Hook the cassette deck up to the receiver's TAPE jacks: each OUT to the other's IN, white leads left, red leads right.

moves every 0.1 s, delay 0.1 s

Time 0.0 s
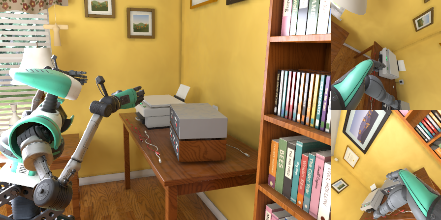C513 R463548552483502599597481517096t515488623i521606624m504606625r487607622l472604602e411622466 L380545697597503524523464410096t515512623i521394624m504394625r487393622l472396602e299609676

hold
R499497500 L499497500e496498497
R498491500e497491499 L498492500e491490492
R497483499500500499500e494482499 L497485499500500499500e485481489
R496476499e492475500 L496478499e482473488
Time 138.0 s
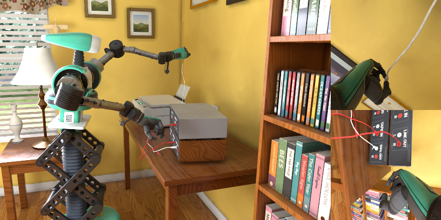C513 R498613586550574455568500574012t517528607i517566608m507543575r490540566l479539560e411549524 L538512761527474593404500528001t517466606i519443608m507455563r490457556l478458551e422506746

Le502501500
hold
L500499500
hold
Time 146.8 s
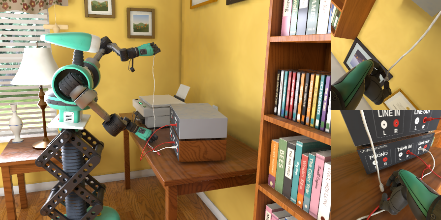C513 R485650699544573552580494441012t517528607i517566608m507543575r490540566l479539560e439601606 L492505710553474581417500555001t518466606i518443608m507455563r490457556l478458551e402499754

R497499494499500500500
hold
hold
hold
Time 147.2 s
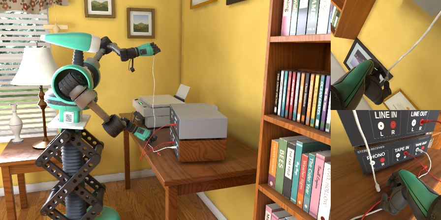C513 R484650697544573552580494441012t517528607i517566608m507543575r490540566l479539560e439601604 L492505710553474581417500555001t518466606i518443608m507455563r490457556l478458551e402499754

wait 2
R501499501
R503500503
R505500506
R506500508
R507500509
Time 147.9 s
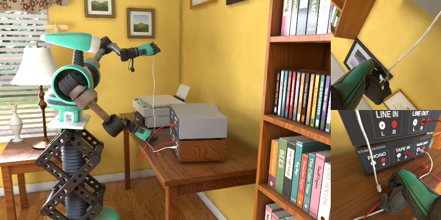C513 R486650699544573552580494441012t517528607i517566608m507543575r490540566l479539560e439601607 L492505710553474581417500555001t518466606i518443608m507455563r490457556l478458551e402499754

R507500509
R505500507
R503499505500500501500
hold
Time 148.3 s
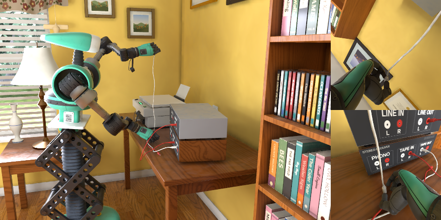C513 R488650702544574552580494441012t517528607i517566608m507543575r490540566l479539560e439600610 L492505710553474581417500555001t518466606i518443608m507455563r490457556l478458551e402499754

hold
R500500500
hold
R500500500
hold
Lt499494497i501505498
hold
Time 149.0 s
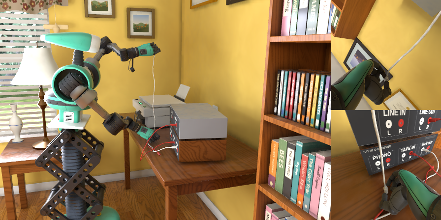C513 R489650702543574552580495441012t517528607i517566608m507543575r490540566l479539560e439600610 L492505710553474581417500555001t518466606i518443608m507455563r490457556l478458551e402499754

Rt500503500i500497500
Rt501505500i501495500
Ri501495500
Ri500495500
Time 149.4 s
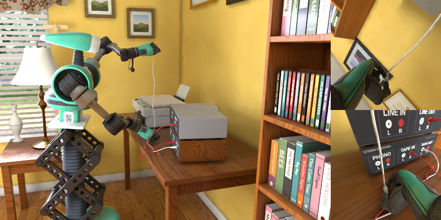C513 R489650702543574552580495441006t518532607i518562608m507543575r490540566l479539560e439600610 L492505710553474581417500555001t516465606i519443608m507455563r490457556l478458551e402499754

Rt500501500i501495500
Rt500501500i501495500
Rt500502500i501495500
Rt500500499i500499499l500500499
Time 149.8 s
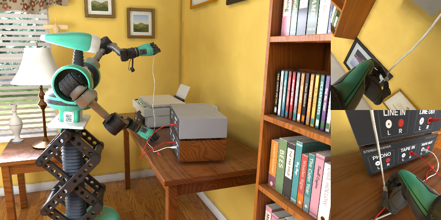C513 R489650702543574552580495441002t518533607i519557608m507543575r490540566l479539560e439600610 L492505710553474581417500555001t516465606i519443608m507455563r490457556l478458551e402499754

Rt500503497i500497497m500500498r500500499l500500498
Rt501506496i501495496m500500497r500500497l501500497
Rt501507497i501494497m500500497
Rt500507497i501492497m500500497r500500497l501501497
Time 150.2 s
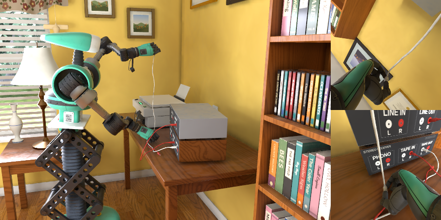C513 R489650702543574552580495441001t518534606i519557607m507543572r490540564l479539558e439600610 L492505710553474581417500555001t516465606i519443608m507455563r490457556l478458551e402499754

Rm500500497r500500497
Rt501508497i502491496m500500497r500500497l500500498
R500499500t501509496m500500497r500500497l500500498
R500496500i502491495m500500497l500500498e504497500 Lt502495498i501505497
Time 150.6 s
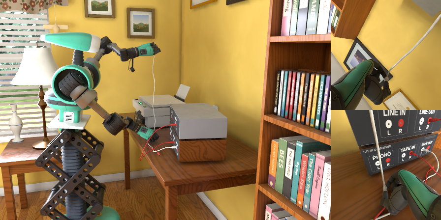C513 R489650702543574552580495441001t518534606i519556608m507544569r490540560l479540555e439600610 L492505710553474581417500555001t516465606i519443608m507455563r490457556l478458551e402499754

R500491499m500500497r500501497l500501498
R501484497499499500500m500500497l500501498
R503478493498498500500 Li501504498m500500501r500500501
R506473484497495500500m500501498r499501499l500501499 Lt500495498
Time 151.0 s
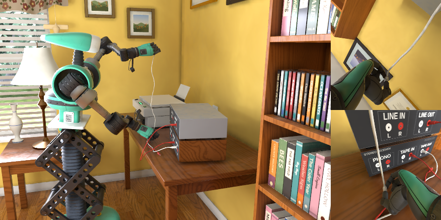C513 R489644701543574551581494442001t518534606i519556609m507544564r490541557l478541552e442598608 L492505710553474581417500555001t517466606i519443608m507455563r490457556l478458551e402499754

R508471475496492500500e518487465
R511469467494489499500e520482456 Li500504498l501500501
R512469466492487498500m500501499r500502499l500500499e519478455 Lt501496498
R510474472489486497500 Lm500500501
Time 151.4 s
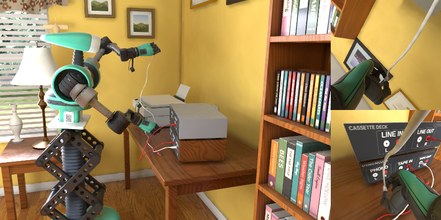C513 R492632689536578551588488455002t518534606i519556609m507545563r490542556l478542551e449592591 L492505710553474581417500555001t517466606i518443608m507455564r490457557l478458552e402499754

R507482481487486495500
R504489490486486494500
R502493494486486494500
R501494495486487495500
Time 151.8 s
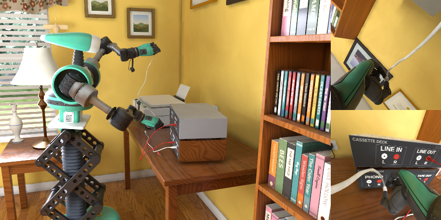C513 R494627683534584543593476473002t517534606i519556609m507545562r490543556l478542551e453585584 L492505710553474581417500555001t517466606i518443608m507455564r490457557l479458552e402499754

R501494495486487494500
R502494495486487494500e508483494 L499501500500501501500
R501494495486487494500e508482494 L499503502500502501500
R501494495486487494500e507483494 L499507506499504502500
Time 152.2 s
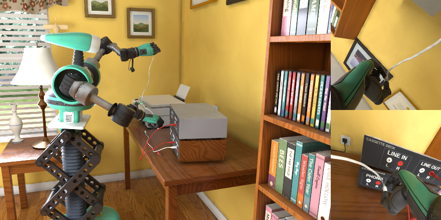C513 R495625680534589530593464500002t517534606i519556609m507545562r490543556l478542551e456578581 L492505710555475580417500556001t517466606i518443608m507455564r490457557l479458552e402499755

R501494496487487494500e506484494 L499510509498506502500
R501495496486487494500 L499514512497508503500
R501495495486487494500 L498517514497510504500
R501495495486487495500 L498521517496512505500
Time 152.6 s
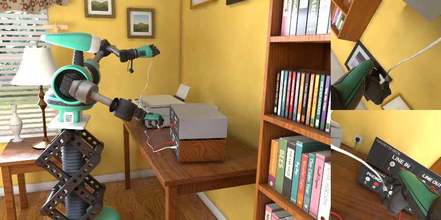C513 R495623678537591519588459525002t517534606i519556609m507545562r490543556l478542551e458572578 L492511714564480574424498565001t517466606i518443608m507455564r490457557l479458552e396507763

R501494495486487494500 L498523519496514506500
R500494495486487494500 L498525521496516506500
R500495495486487494500e504482495 L497526522495516506500
R501494495486487495500t502509496i501491494e504480496 L497527522495516506500
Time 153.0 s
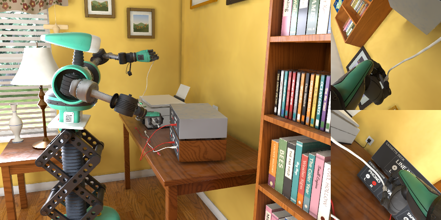C513 R496621676543590508577459548002t517534606i519556609m507545562r490543556l478542551e460566576 L492522722579491560439497579001t517466606i518443608m507455564r490457557l479458552e383528775

R502494494486487495500e503480495 L498527522495516507500t501494498i501505497m500500499
R502493493486487496500e502480493 L499528522495517507500t501495498
R502493492486486496500e502480493 L499529521494516506500t501494497r500500499l500500499
R502493492486486496500e501480492 L500534519493513507500i501506497
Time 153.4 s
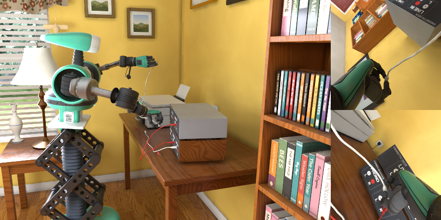C513 R497619673547588500566465567002t518534607i519556608m507545562r490543556l478542551e461557574 L491533729590502543457498590001t517466606i518443608m507455564r490457557l479458552e371553777

R502494491486486496500e501478495 L501540515493510509500t500493496i501507496m500500499
R502492491486487496500 L501544508492506511500t501492496i502508496
R502493491486487496500 L501548502491502513500i502507496r500499499
R502493492486487496500 L501549497491499513500t501495498i501504498e499500499
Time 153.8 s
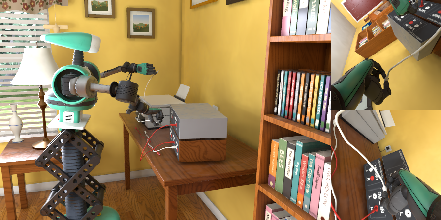C513 R497616669553584492549477584002t518534607i519556608m507545562r490543556l478542551e461549572 L491551733593518531468503595001t517466606i519443608m507455563r490457556l478458551e365560776

R502493491486486496500 L502549495492497513500t500496498m500500501e502496501
R502493491486486496500 L502549492492496513500r500500501l500500501
R502493491486487496500 L502548491491496513500t500495497i500505497
R502493492486487496500 L502547486491497513500
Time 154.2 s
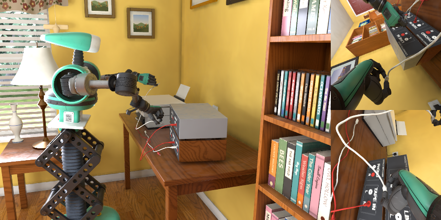C513 R499613665561578487530492595002t518534607i519556608m507545562r490543556l478542551e460540571 L492572731587538532463508592001t517466606i519443608m507455563r490457556l478458551e367559776

R501493492486487497500 L502545481492497512500t501495498i501504498
R501494492488488497500 L502538479494497510500l501500500e531455505
R502494492490490497500 L502531479495497508500t501494497i501505497e537448503
R502494491490491497500 L502528476495498508500t501493497i501506497r500500499
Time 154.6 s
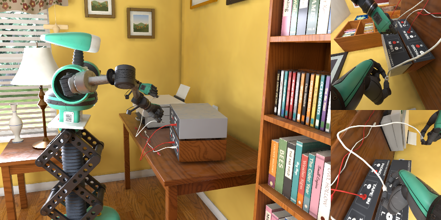C513 R500610662568572484512510599002t518534607i519556608m507545562r490543556l478542551e459532571 L492591723578554531456511589001t517466606i519443608m507455564r490457557l478458552e379544778

R501490485489490497500e493476499 L502529471494498508500i501507496m500500499l500500499
R501485479487489496500e489476489 L503531469494498508500t501495498i501504498
R505484475488489495500e488487481 L502530470494498508500t501494497i501505497
R510488475489490496500e489498477 L501526474495498507500t501493497i501506497e537493489
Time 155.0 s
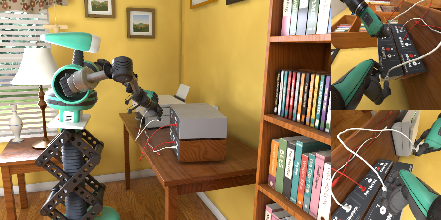C513 R500606655574566483500525597002t518534607i519556608m507545562r490543556l478542551e455524566 L493602713571564529453513587001t518466606i519443608m507455563r490457556l478458551e397536774

R517493481491492497500e494504484 L501519479496499505500i501507496e531492487
R520500489493494498500e499507493 L501517484497499504500i501506497e526493488
R517502496496496498500e501504499 L502510490497499503500t500496498i500504498e518493491
R511503499497498499500e502502502 L500507494m500500501l501500501e512495493
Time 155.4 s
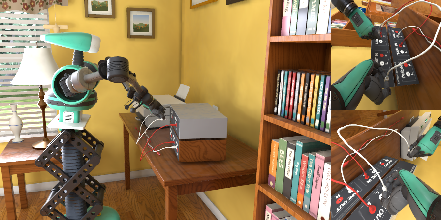C513 R507603648578560485491536593002t518534607i519556608m507545562r490543556l478542551e454526562 L493611705566570527450514586001t518466606i519443608m507455563r490457556l478458551e408533770

R505501500e501499502 L499502497499500501500r500500501e507495495
L499501499i501504498e504495497
hold
R500500499500499500500 L500500500
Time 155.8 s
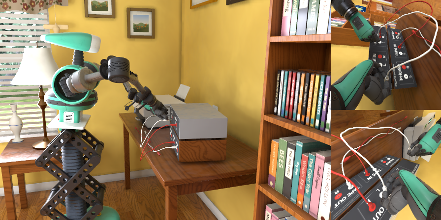C513 R509604648579560484490538592002t518534607i519556608m507545562r490543556l478542551e454526563 L493612704565571526450514585001t517466606i519443608m507455563r490457557l479458552e410530768

hold
hold
hold
hold
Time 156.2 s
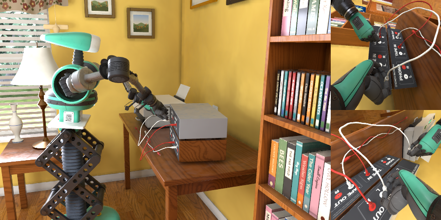C513 R509604648579560485489538592002t518534607i519556608m507545562r490543556l478542551e454526563 L493612704565571526450514585001t517466606i519443608m507455564r490457557l479458552e410531768

hold
hold
hold
hold
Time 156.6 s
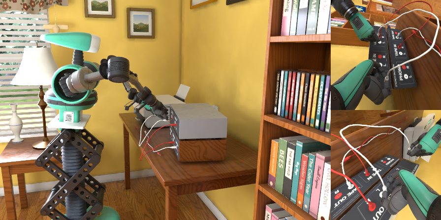C513 R509604648579560485489538592002t518534607i519556608m507545562r490543556l478542551e454526563 L493612704565571526450514585001t517466606i519443608m507455564r490457557l479458552e410531768

hold
hold
hold
hold
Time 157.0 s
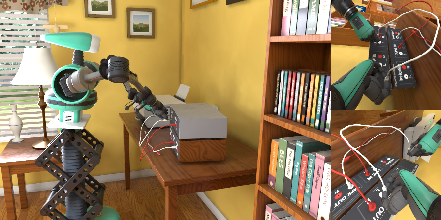C513 R509604648579560485489538592002t518534607i519556608m507545562r490543556l478542551e454526563 L493612704565571526450514585001t517466606i519443608m507455564r490457557l479458552e410531768

R501501500
R502503501500499501500
R504506501500498502500e502504502
R506507501500497503500e502505501
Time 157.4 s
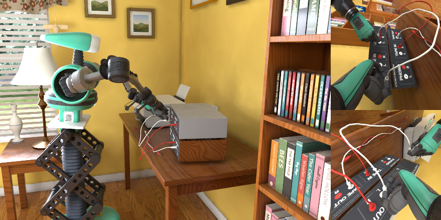C513 R510605649578561486487537592002t518534607i519556608m507545562r490543556l478542551e454526563 L493612704565571526450514585001t517466606i519443608m507455564r490457557l479458552e410531768

R508508500500497503500e502506500
R508507501500497503500e503506503
R506506500e502505501
R505502501500499501500
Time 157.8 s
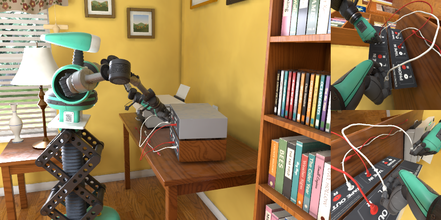C513 R513608649576564489483537591002t518534607i519556608m507545562r490543556l478542551e455529564 L493612704565571526450514585001t517466606i519443608m507455564r490457557l479458552e410531768

R504500500
R503500500
R503500500
R503500501
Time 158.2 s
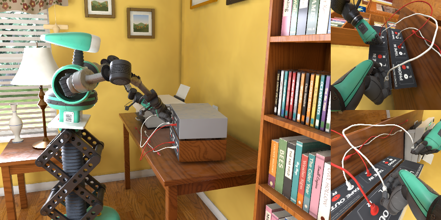C513 R515609649576564489482537591002t519534607i519556608m507545562r490543556l478542551e455529565 L493612704565571526450514585001t517466606i519443608m507455564r490457557l479458552e410531768

R504499501
R505500500
R505500500
Rt499509496
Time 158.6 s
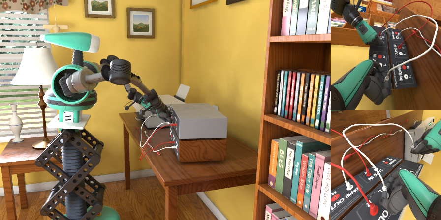C513 R515609649576564489482537591002t520534607i519556608m507545562r490543556l478542551e456529565 L493612704565571526450514585001t517466606i519443608m507455564r490457557l479458552e410531768

hold
hold
hold
R501500499
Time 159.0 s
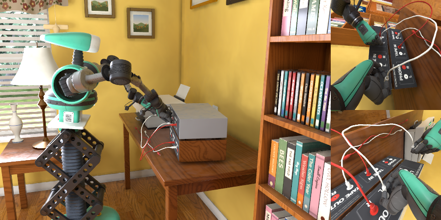C513 R515609649576564489482537591002t519533607i519556607m507545562r490543556l478542551e456529565 L493612704565571526450514585001t517466606i519443608m507455564r490457557l479458552e410531768

R498499499
R496498499500502500500
R495497499500503500500
R497497499500503500500
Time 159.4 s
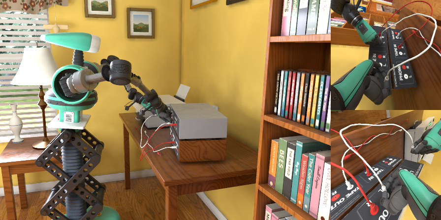C513 R514608649576564488484537592002t518534607i519556608m507545562r490543556l478542551e455529564 L493612704565571526450514585001t517466606i519443608m507455564r490457557l479458552e410531768

R498498499499503501500
R499499500
hold
hold
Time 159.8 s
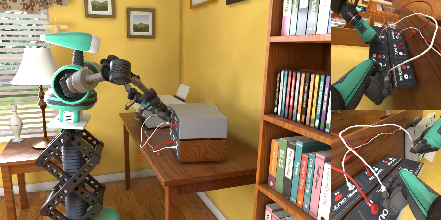C513 R514608649575564485486537592002t518534607i519556608m507545562r490543556l478542551e455528565 L493612704565571526450514585001t517466606i519443608m507455564r490457557l479458552e410531768

hold
hold
hold
hold
